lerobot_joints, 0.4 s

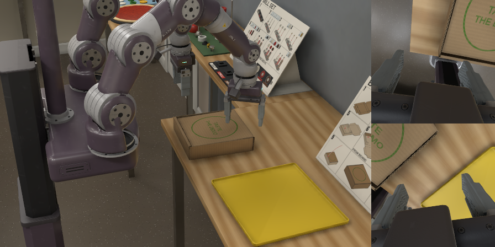R joints -16 26 23 87 2 42 -44, 479 -64 1090, 4 3 -100, 85 -52 2, 88. L joints 4 20 3 130 -2 25 -4, 367 215 1092, 2 1 -100, -3 -100 -1, 90. Torso joints 839. Base. Camera -118 -1418 1896, 25 84 -49, 96 -30 -1
{"right_j1.pos": -16.0, "right_j2.pos": 25.7, "right_j3.pos": 23.4, "right_j4.pos": 86.6, "right_j5.pos": 1.7, "right_j6.pos": 41.8, "right_j7.pos": -43.8, "right_grip.pos": 93, "left_j1.pos": 4.3, "left_j2.pos": 20.3, "left_j3.pos": 3.1, "left_j4.pos": 130.3, "left_j5.pos": -1.8, "left_j6.pos": 24.9, "left_j7.pos": -4.3, "left_grip.pos": 96, "t1.pos": 839.5, "forward.pos": 0.0, "left.pos": 0.0, "turn_left.pos": 0.0}

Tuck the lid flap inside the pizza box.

{"right_j1.pos": -12.1, "right_j2.pos": 22.6, "right_j3.pos": 23.2, "right_j4.pos": 89.4, "right_j5.pos": 0.0, "right_j6.pos": 45.0, "right_j7.pos": -37.5, "right_grip.pos": 100, "left_j1.pos": 10.5, "left_j2.pos": 21.1, "left_j3.pos": 1.8, "left_j4.pos": 127.0, "left_j5.pos": -0.9, "left_j6.pos": 30.1, "left_j7.pos": -11.3, "left_grip.pos": 100, "t1.pos": 839.5, "forward.pos": -0.1, "left.pos": 0.0, "turn_left.pos": 0.0}
